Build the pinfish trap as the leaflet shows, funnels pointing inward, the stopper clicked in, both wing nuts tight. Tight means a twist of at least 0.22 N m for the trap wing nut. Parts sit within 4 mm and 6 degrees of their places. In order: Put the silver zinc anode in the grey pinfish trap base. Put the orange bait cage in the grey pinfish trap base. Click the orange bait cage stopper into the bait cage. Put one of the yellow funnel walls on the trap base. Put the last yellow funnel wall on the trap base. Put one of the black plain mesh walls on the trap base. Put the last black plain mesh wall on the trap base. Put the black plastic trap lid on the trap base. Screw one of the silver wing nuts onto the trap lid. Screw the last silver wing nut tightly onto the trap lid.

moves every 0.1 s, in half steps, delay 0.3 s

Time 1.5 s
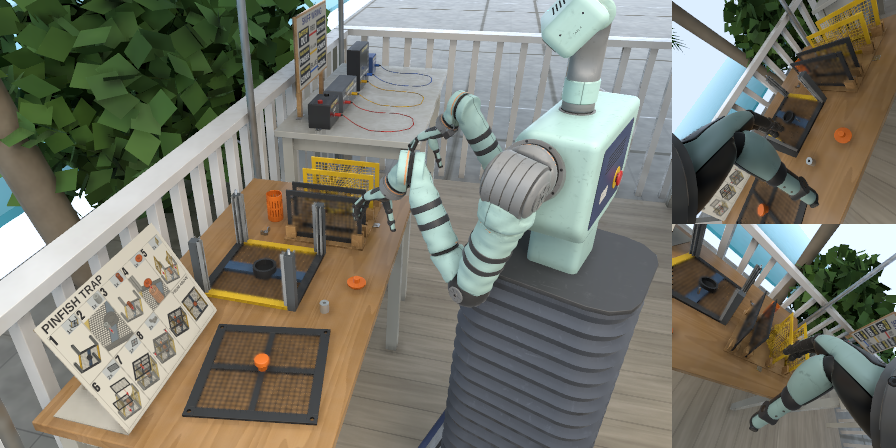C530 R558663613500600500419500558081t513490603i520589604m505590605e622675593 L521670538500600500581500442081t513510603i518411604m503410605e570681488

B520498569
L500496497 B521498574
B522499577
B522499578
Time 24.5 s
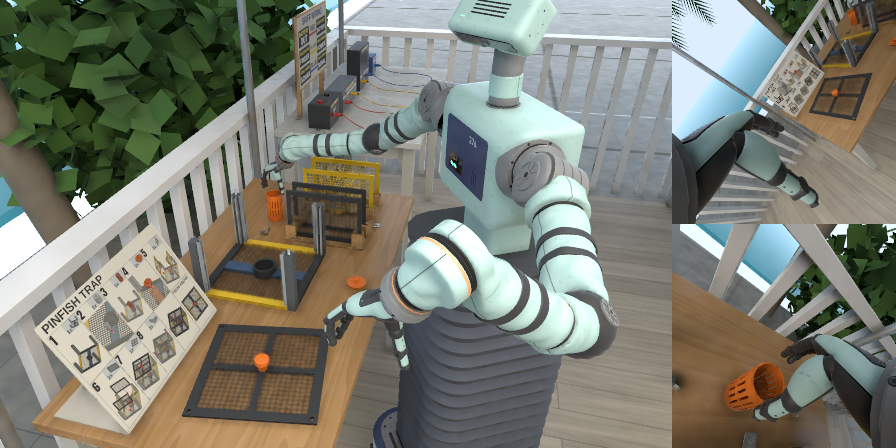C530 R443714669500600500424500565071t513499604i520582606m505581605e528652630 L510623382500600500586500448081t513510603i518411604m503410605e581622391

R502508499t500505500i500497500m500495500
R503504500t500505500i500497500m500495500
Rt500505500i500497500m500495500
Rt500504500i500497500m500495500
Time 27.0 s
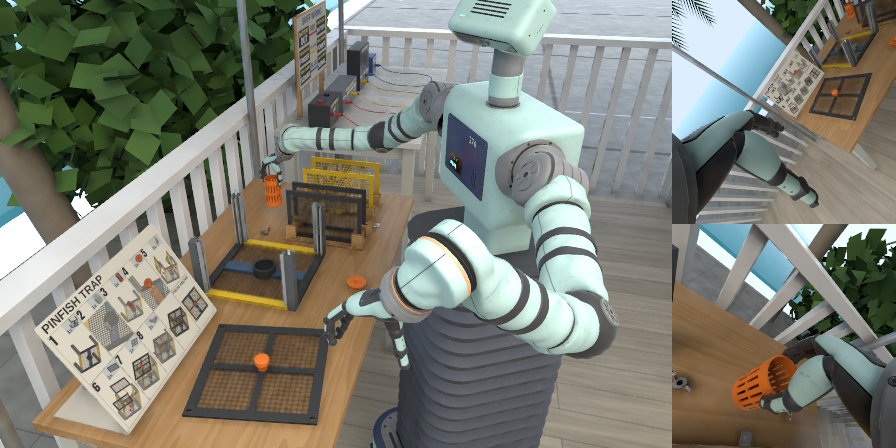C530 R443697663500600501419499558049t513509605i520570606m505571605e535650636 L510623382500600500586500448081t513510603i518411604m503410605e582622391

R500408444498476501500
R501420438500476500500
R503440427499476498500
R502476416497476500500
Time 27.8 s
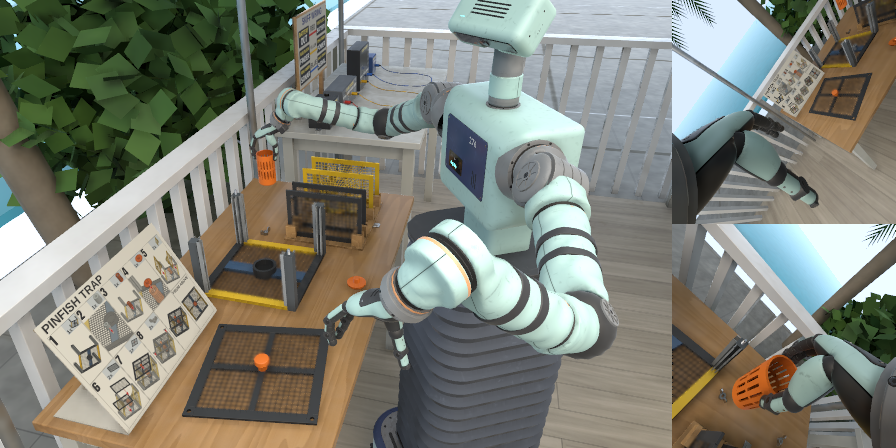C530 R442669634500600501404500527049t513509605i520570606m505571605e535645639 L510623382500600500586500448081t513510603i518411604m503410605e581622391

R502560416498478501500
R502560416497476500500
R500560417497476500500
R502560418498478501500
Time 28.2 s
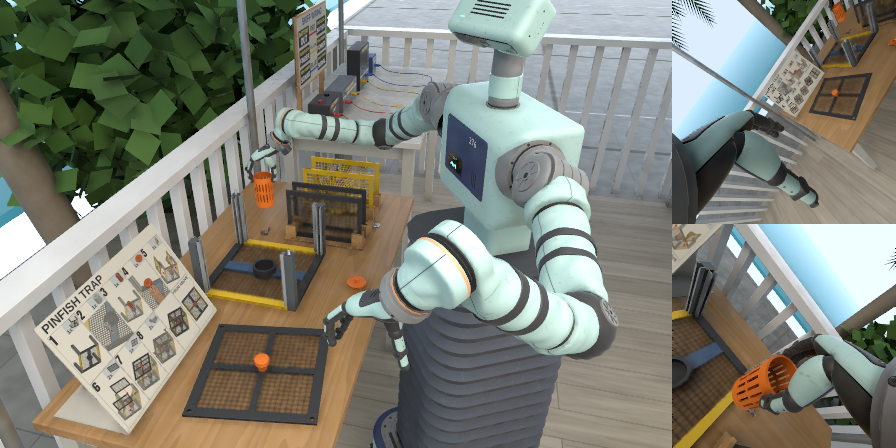C530 R442681614500600501401500510049t513509605i520570606m505571605e534653633 L510623381500600500586500448081t513510603i518411604m503410605e581622391

R503560420498478501500
R501562436500482500500
R502560454500486500500
R503548476
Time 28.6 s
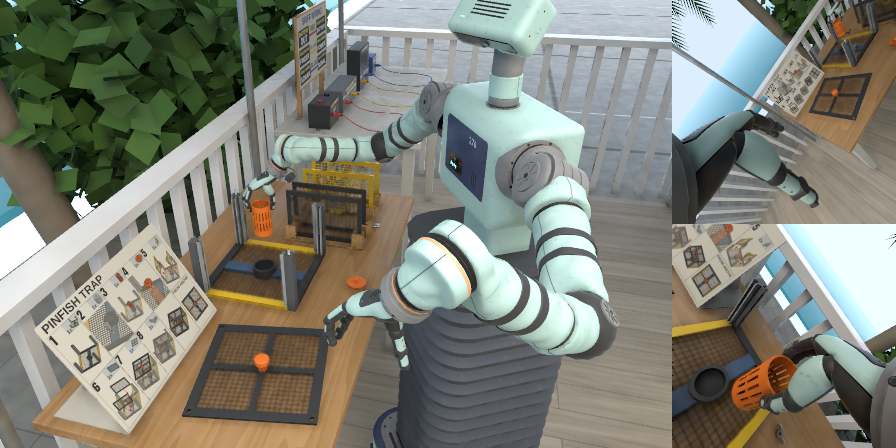C530 R442695596500600500400500492049t513509605i520570606m505571605e533660625 L510623381500600500586500448081t513510603i518411604m503410605e581622391

R503532490
R502518499498498501500
R502508503
R502502503
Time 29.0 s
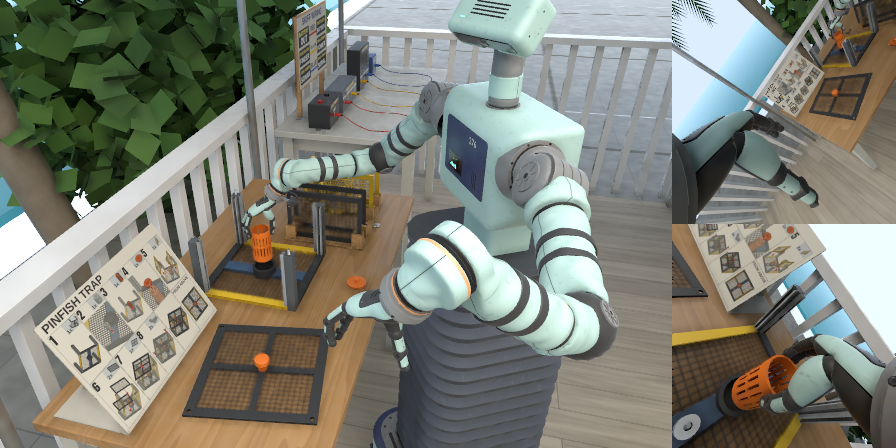C530 R442707587501600500401501484049t513509605i520570606m505571605e532664620 L510623381500600500586500448081t513510603i518411604m503410605e582622391

hold
hold
hold
hold
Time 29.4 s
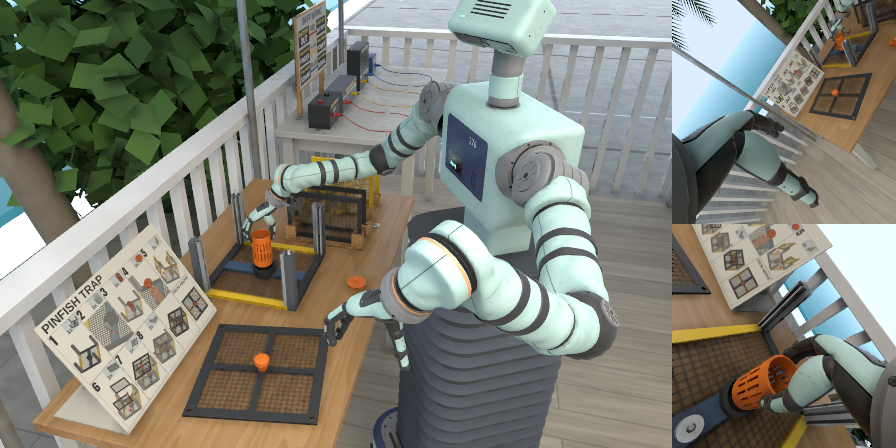C530 R442710587500600500401500483049t513509605i520570606m505571605e533664620 L510623381500600500586500448081t513510603i518411604m503410605e582622391

R503500500
R503504500
R504506499
R504508499
R503508500
R503508500
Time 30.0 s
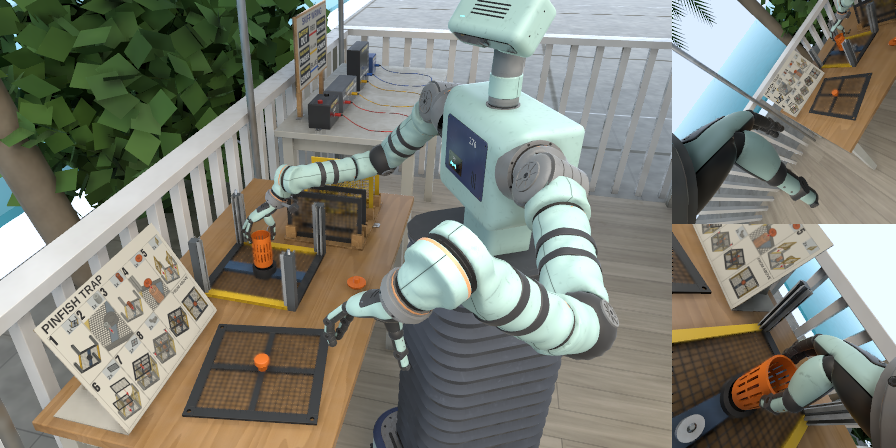C530 R442711587500600500401500483049t513509605i520570606m505571605e533664620 L510623381500600500586500448081t513510603i518411604m503410605e581622391

R501508502
R502508503
R502508503
R501508502
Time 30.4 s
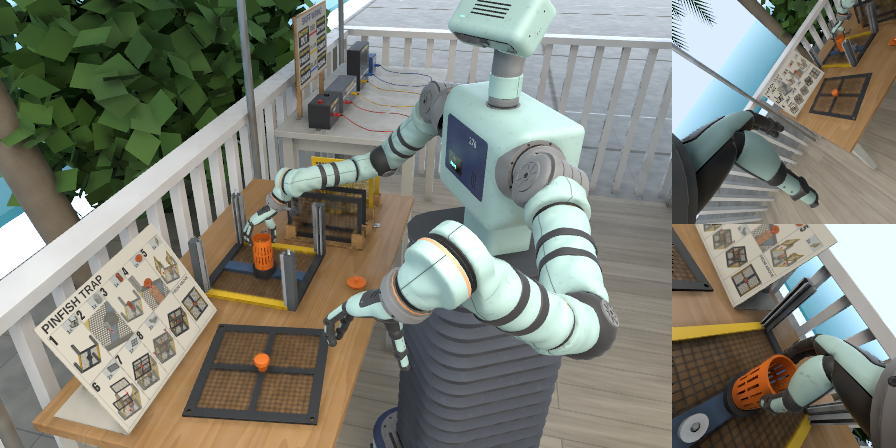C530 R443713586500600500401500483049t513509605i520570606m505571605e533665619 L510623381500600500586500448081t513510603i518411604m503410605e581622391

R500508500
R501506502
hold
R503498500
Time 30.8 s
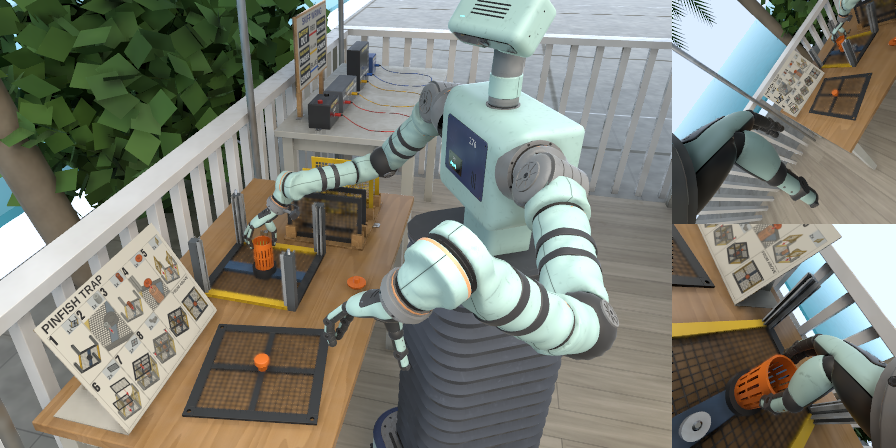C530 R442716586500600500401500483049t513509605i520570606m505571605e533665619 L510623381500600500586500448081t513510603i518411604m503410605e581622391

hold
Rt500520497i499490499m500490498
Rt500510499i500495500m500495499
R501496502t501500500i500501500m500500501
Rt500499500m500501500
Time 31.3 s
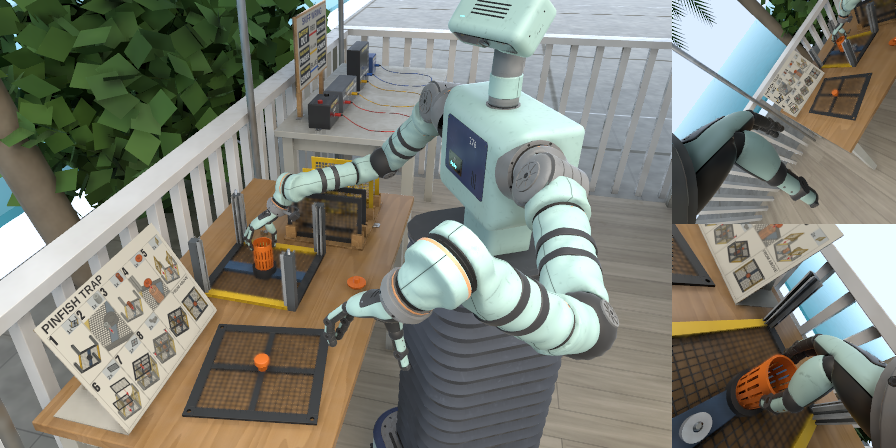C530 R443716586500600500401500483049t512509605i520570605m505571605e533665618 L510623381500600500586500448081t513510603i518411604m503410605e581622391

R501494502t500499500i500502500m500501500
Rt500498500i500502500m500502500
R501494502t500497500i500503500m500503500
Rt500491500i500508500m500508500
R501494502
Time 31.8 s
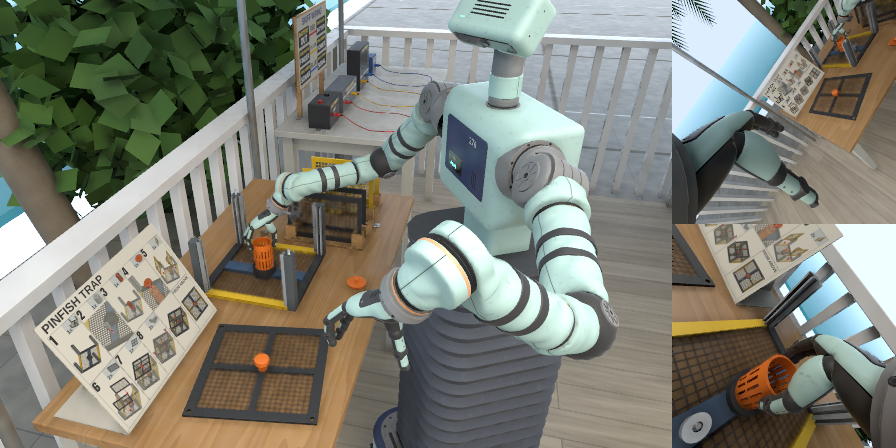C530 R442716586500600500401500483054t513506605i520573606m505573606e533665619 L510623381500600500586500448081t513510603i518411604m503410605e581622391

R503482500
R507462500
R522448497
R543442492
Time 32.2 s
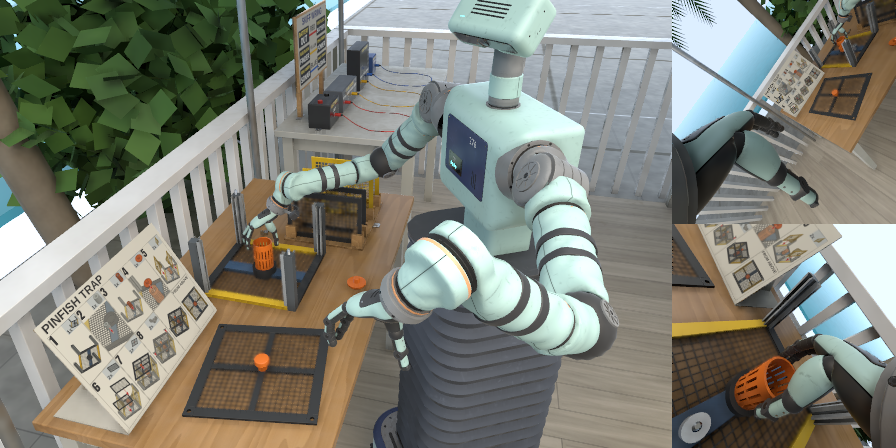C530 R443714586500600500401500483070t513498605i520580606m505580606e533665619 L510623381500600500586500448081t513510603i518411604m503410605e581622391

R568454486e546508517
R591476480e564516514
R603492477
R606502477
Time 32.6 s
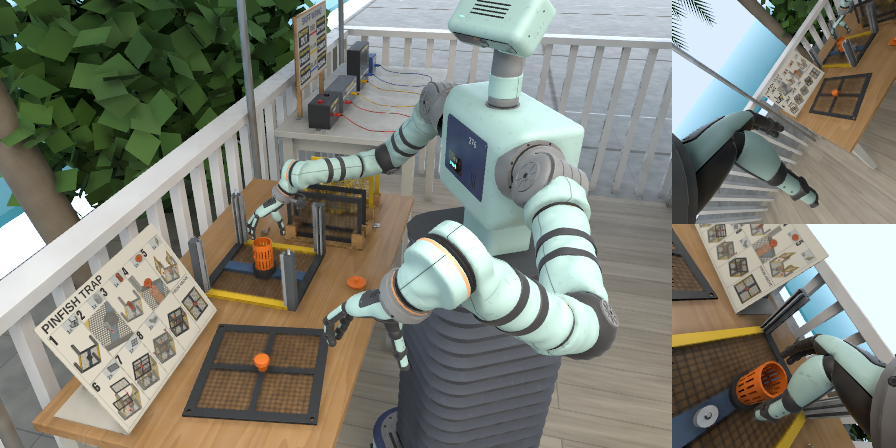C530 R454703584500600500401499483071t513497605i520581606m505581606e540665623 L510623381500600500586500448081t513510603i518411604m503410605e582622391

R606508477
R603512477502500499500
R603518477
R603526477
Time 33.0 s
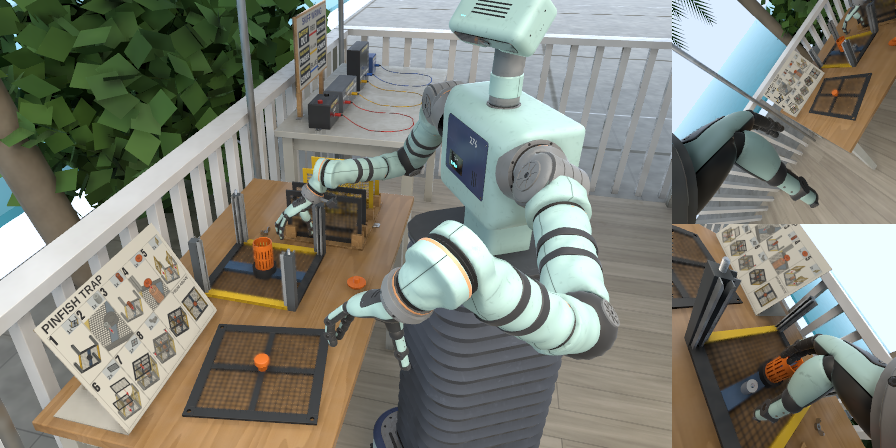C530 R474703579499600500401499483071t513497605i520581606m505581606e557668626 L510623381500600500586500448081t513510603i518411604m503410605e581622391

R602534478499500498500
R598540480
R585546482
R567554487
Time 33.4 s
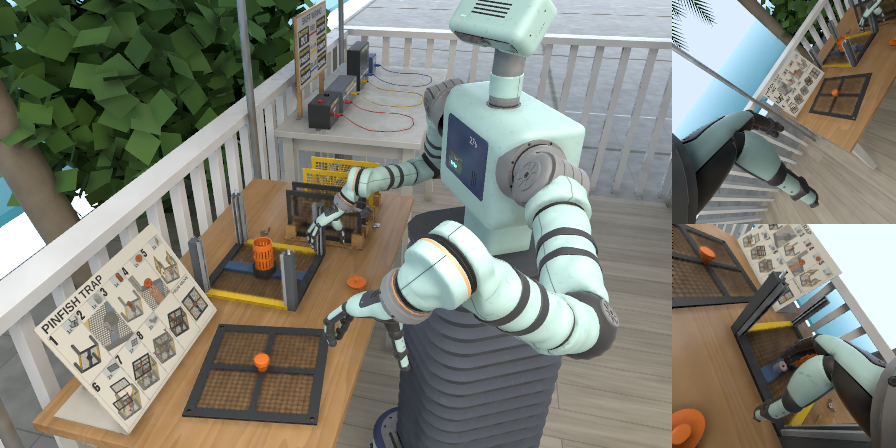C530 R496709574499600501401500483071t513497605i520581606m505581606e577670624 L510623381500600500586500448081t513510603i518411604m503410605e581622391

R543550492
R519538496
R506524501
R501514502
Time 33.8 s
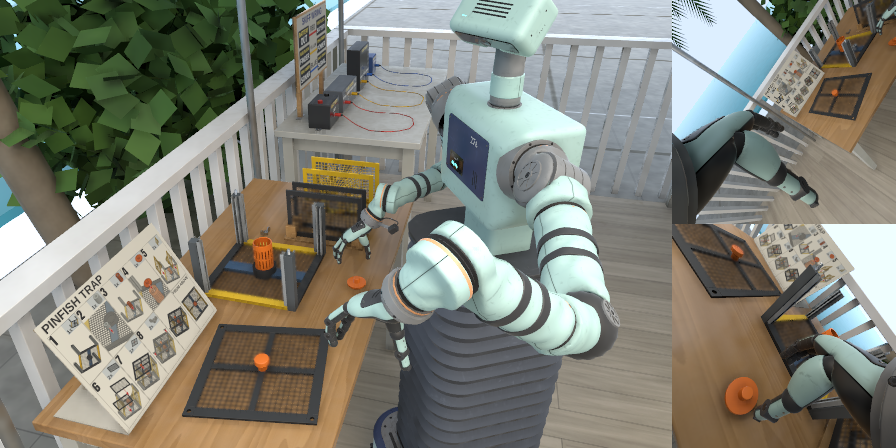C530 R511720570500600500401500484071t513497605i520581606m505581606e591668621 L510623381500600500586500448081t513510603i518411604m503410605e581622391

hold
hold
hold
hold
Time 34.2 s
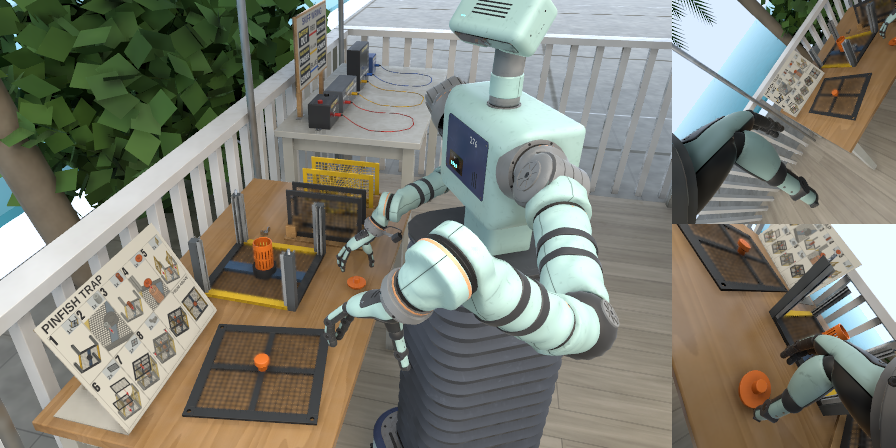C530 R512724570500600500401500483071t513497605i520581606m505581606e591669621 L510623381500600500586500448081t513510603i518411604m503410605e581622391

hold
R500500503
R499500506
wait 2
R501500502
R500512503t500505500i500496500m500496500e493500505
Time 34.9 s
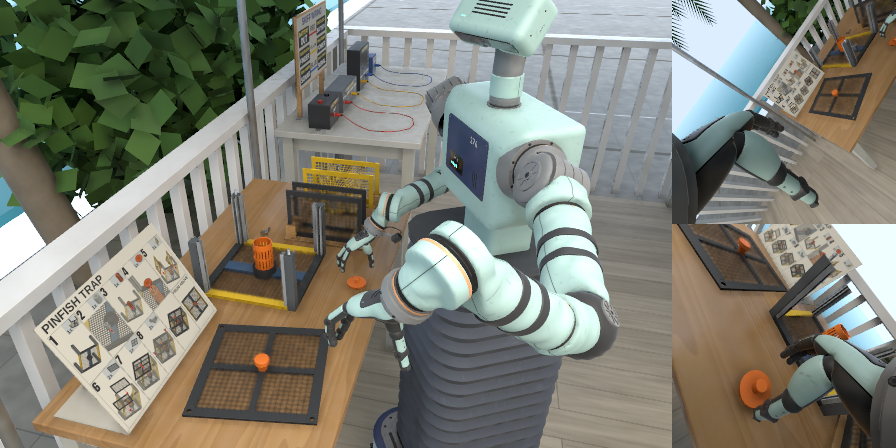C530 R511724570500600500401500483071t513497605i520581606m505581606e591669621 L510623381500600500586500448081t513510603i518411604m503410605e581622391

R500526503
R500536503t500504500i500496500m500496500
R500536503t500504500i500496500m500496500
R500528503t500504500i500496500m500495500
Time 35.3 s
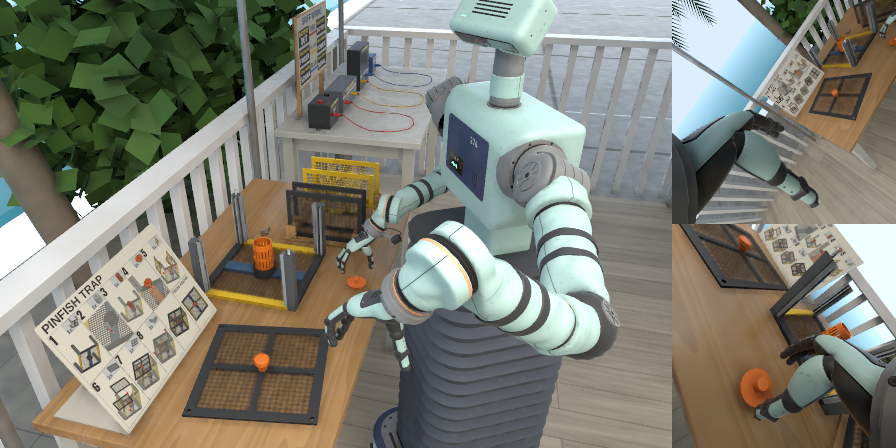C530 R511728571500600500401500483064t513501605i520578606m505578606e590669621 L510623381500600500586500448081t513510603i518411604m503410605e581622391

R501516502t500504500i500496500m500495500
R501508502t500504500i500496500m500495500
R501504502t500504500i500496500m500495500
Rt500504500i500496500m500495500
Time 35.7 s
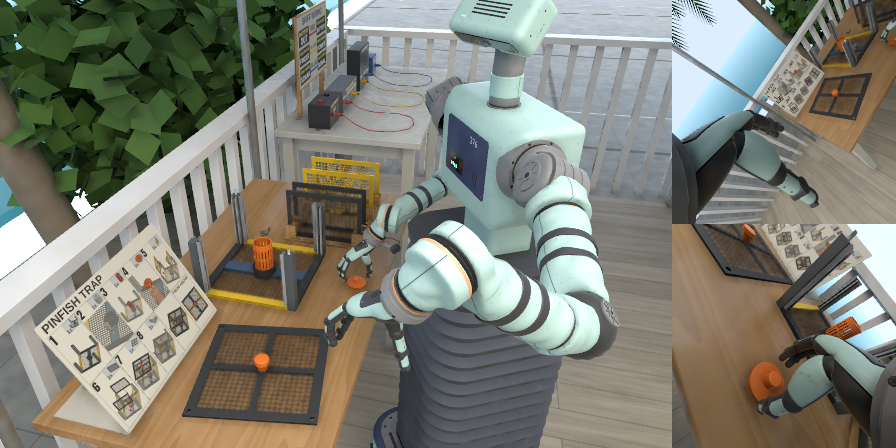C530 R511734571500600500401500483055t513505605i520573606m505573606e590670620 L510623381500600500586500448081t513510603i518411604m503410605e581622391

Rt500504500i500495500m500494500
Rt500504500i500495500m500494500
Rt500504500i500495500m500494500
Rt500504500i500494500m500494500
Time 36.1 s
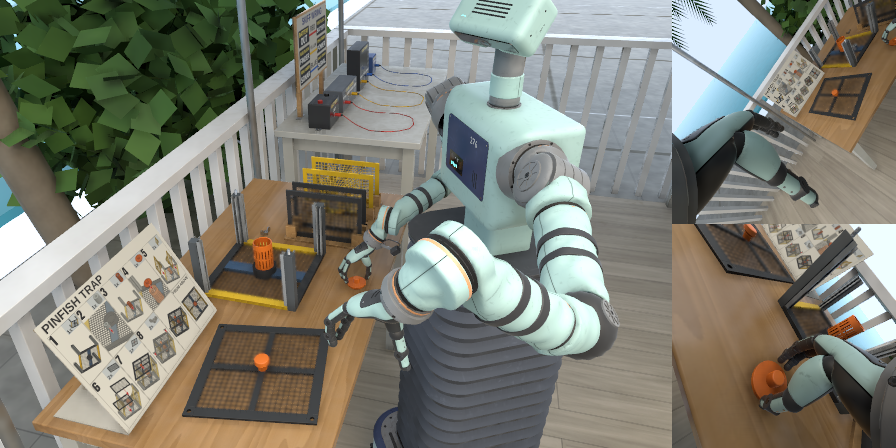C530 R511735571500600500401500483045t513510605i520568606m505566606e590670620 L510623381500600500586500448081t513510603i518411604m503410605e581622391

Rt500504500i500494500m500494500
Rt500504500i500494500m500494500
Rt500505500i500494500m500494500
Rt500505500i500494500m500494500
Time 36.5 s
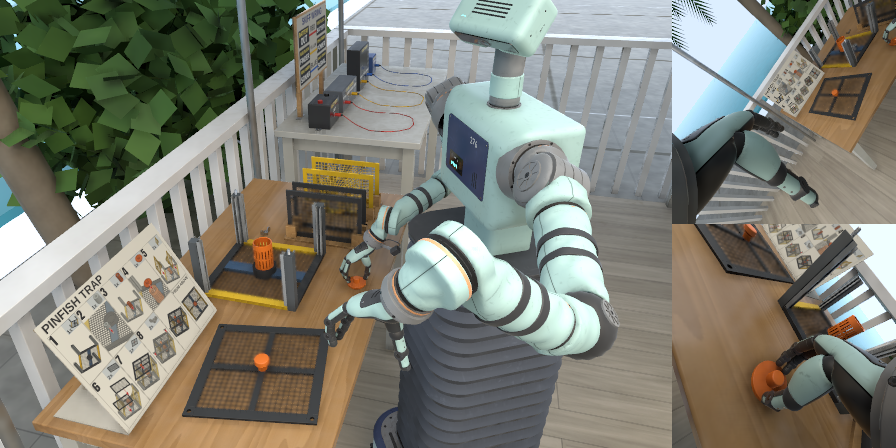C530 R511735571500600500401500483031t513515605i520560606m505558606e590670620 L510623381500600500586500448081t513510603i518411604m503410605e581622391

Rt500505500i500494500m500494500
Rt500505500i500494500m500494500
Rt500505500i500494500m500494500
Rt500506500i500493500m500494500
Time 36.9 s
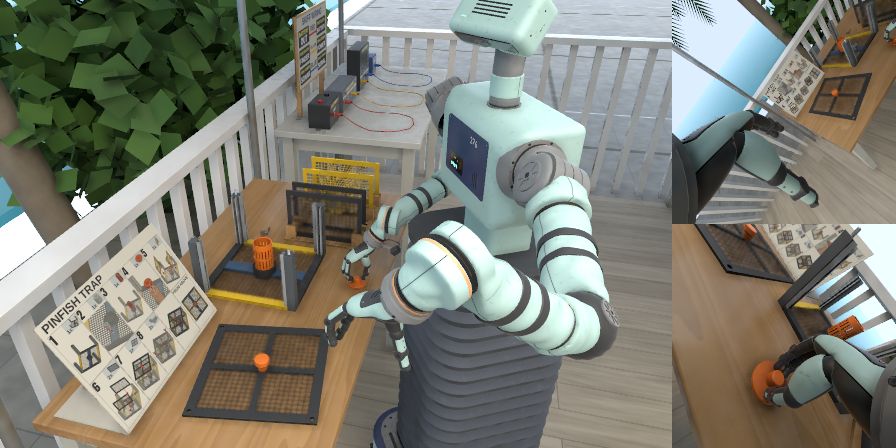C530 R511735571500600500401500483020t513520605i520553606m505551606e590670620 L510623381500600500586500448081t513510603i518411604m503410605e581622391

Rt500502499i500498499m500498498
Rt500507498i499497498m500497497
Rt501512497i498496498m500495497
Rt501513497i498495498
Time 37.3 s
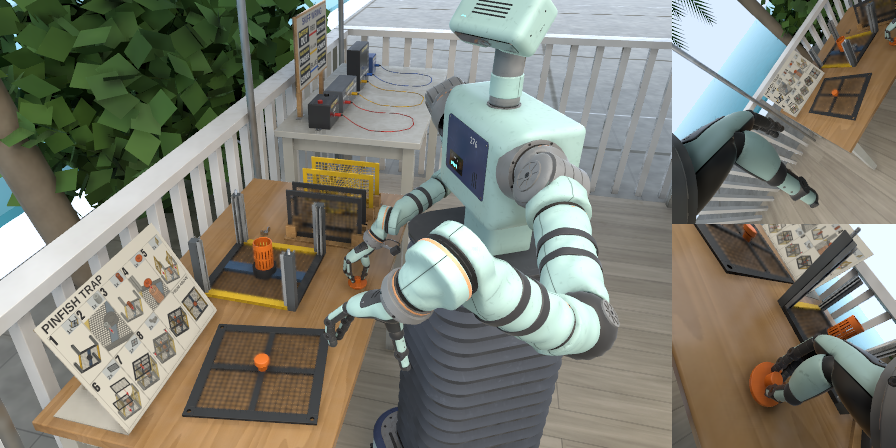C530 R511735571500600500401500483014t513521605i521548606m505547607e590670620 L510623381500600500586500448081t513510603i518411604m503410605e581622391

hold
Ri499494498m499494497
hold
hold
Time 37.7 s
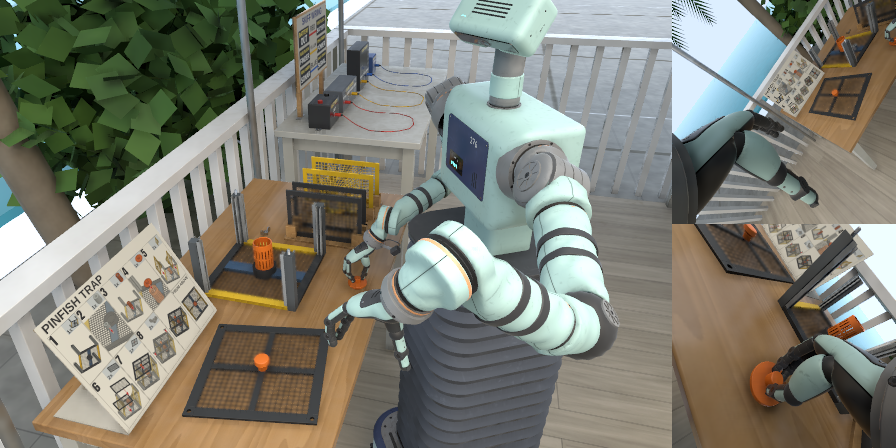C530 R511735571500600500401500483013t513523605i520549606m506547606e590670620 L510623381500600500586500448081t513510603i518411604m503410605e581622391

R498476501
R495448503500502500500
R483426507500508500500
R464414511500516500500e485508493
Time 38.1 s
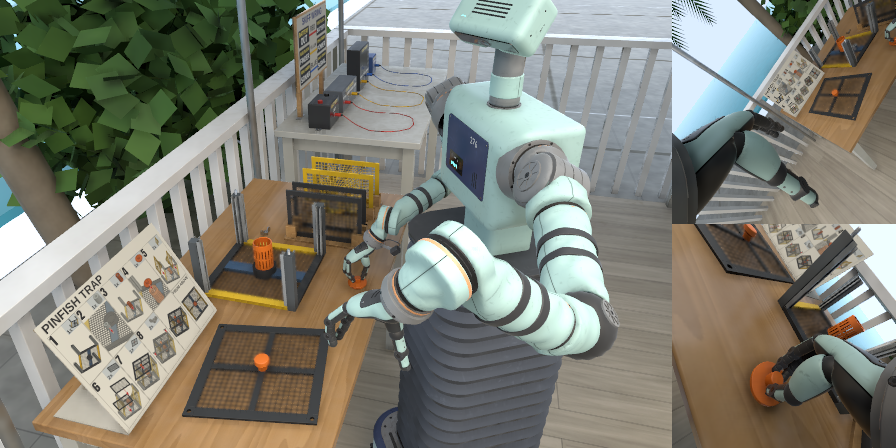C530 R511733571500600500401500483013t513523605i520549606m505547605e590670620 L510623381500600500586500448081t513510603i518411604m503410605e581622391

R443414513500526500500e468524476
R425422518500532500500
R413434522500534500500
R406444522500536500500
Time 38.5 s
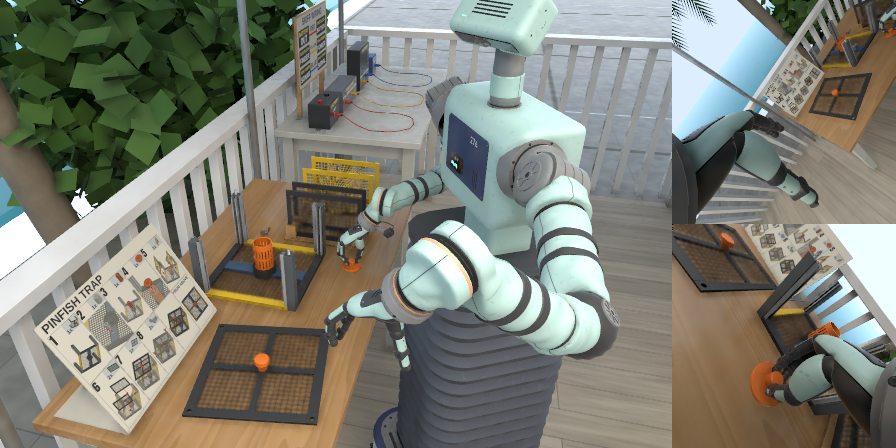C530 R504716573500600500400500495013t513523605i520549606m505547605e587672618 L510623381500600500586500448081t513510603i518411604m503410605e581622391

R400458524500538500500
R395468525501538502500
R395474525501536502500e397510447
R393478526501536502500e393498455
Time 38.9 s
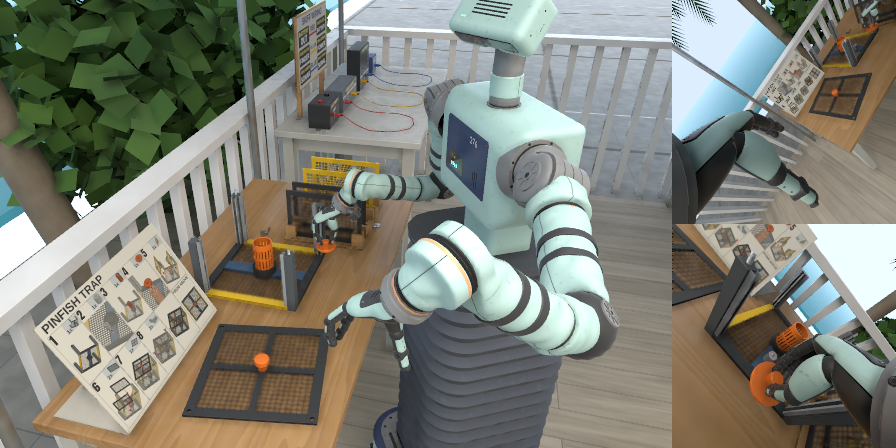C530 R483704577500600499402501522013t513523605i520549606m505547605e570680605 L510623381500600500586500448081t513510603i518411604m503410605e581622391

R395480527501536502500e394488457
R396484526501536502500t500512497m500495498e398478462
R407494524501532502500e408474474
R423504519501526502500e427474483
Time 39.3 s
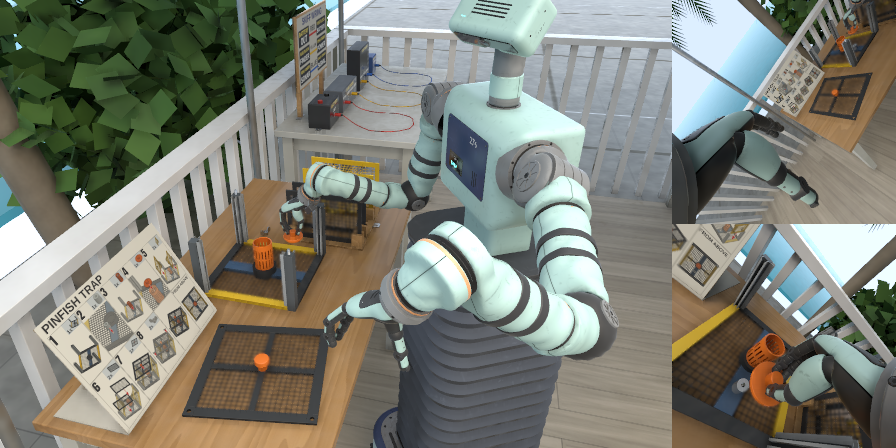C530 R460700583500600499412501547013t513523605i520549606m505547605e547680594 L510623381500600500586500448081t513510603i518411604m503410605e581622391

R451516514501518502500
R477522509
R493518505
R500510503
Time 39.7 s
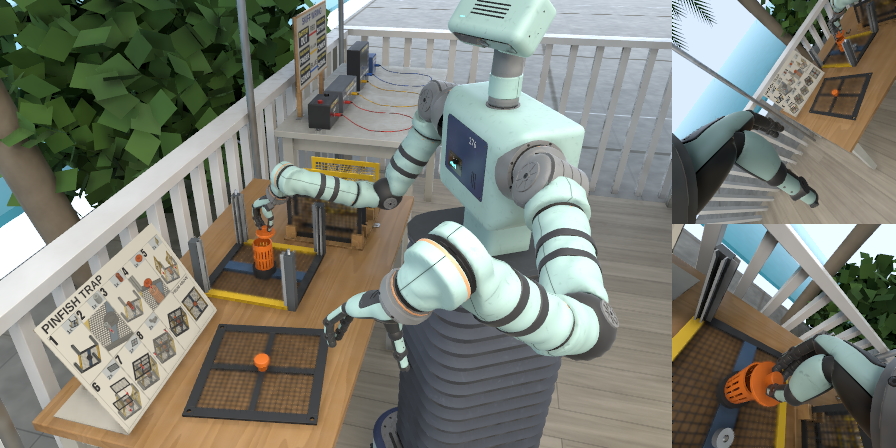C530 R443701586501600499423501564013t512523605i520549606m505547606e532675590 L510623381500600500586500448081t513510603i518411604m503410605e582622391

hold
hold
hold
hold
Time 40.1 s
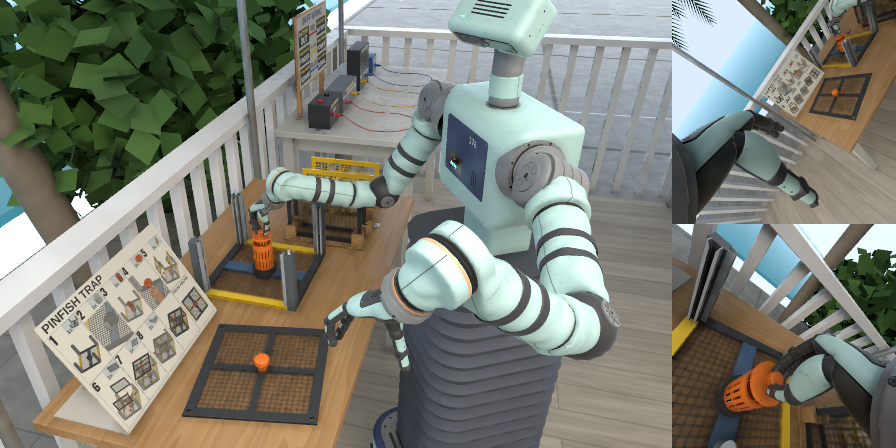C530 R442704587500600500423500564013t512523605i520549606m505547606e531675590 L510623381500600500586500448081t513510603i518411604m503410605e582622391

R502498503500502500500
hold
R501498502
hold
hold
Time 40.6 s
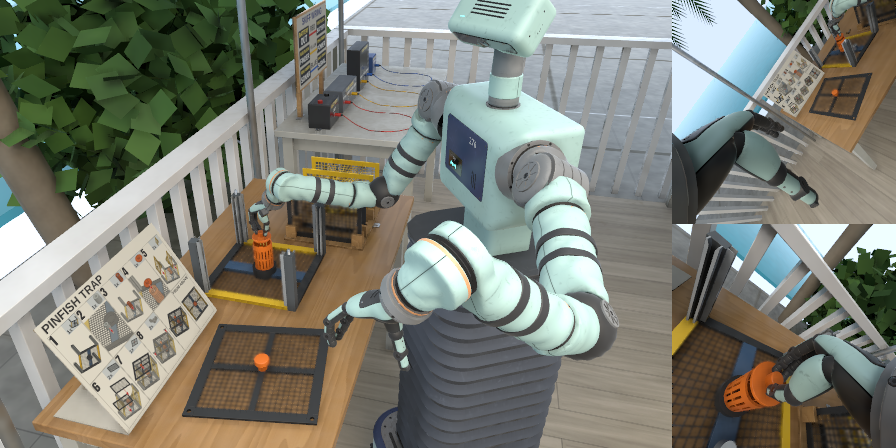C530 R442704587500600500424500565013t512523605i520549606m505547606e531675590 L510623381500600500586500448081t513510603i518411604m503410605e582622391

R502502503
R503506505
R502508506
R501510504
R502510503
R502508503
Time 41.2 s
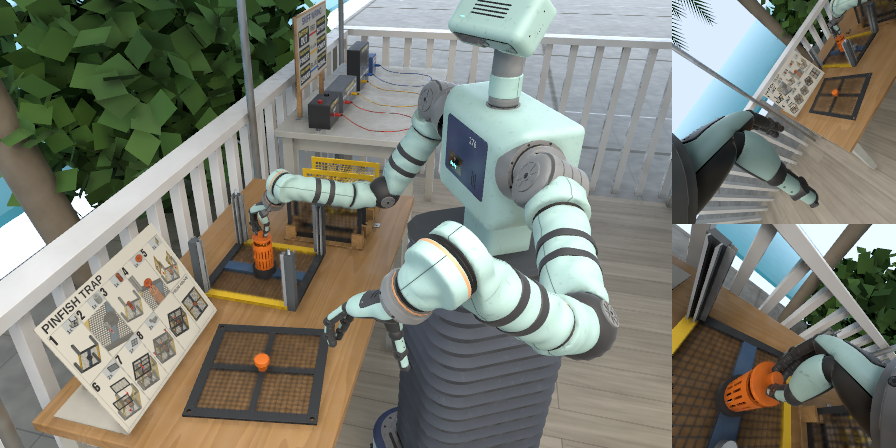C530 R442705587500600500424500565013t512523605i520549606m505547606e532675590 L510623381500600500586500448081t513510603i518411604m503410605e582622391

R501508502
R501508502
R501508502
R501510502t502512497m500495498
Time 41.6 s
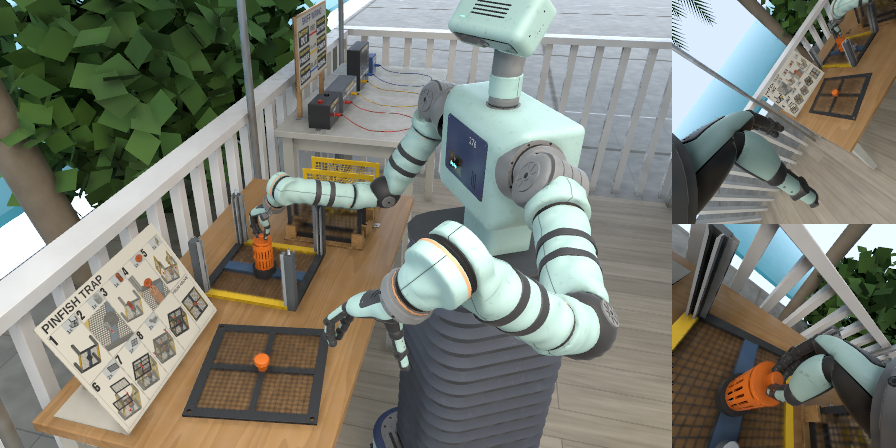C530 R442708587500600500424500565013t512523605i520549606m505547606e532675591 L510623381500600500586500448081t513510603i518411604m503410605e582622391

R501514502
R501518502
R501520502
R501524502
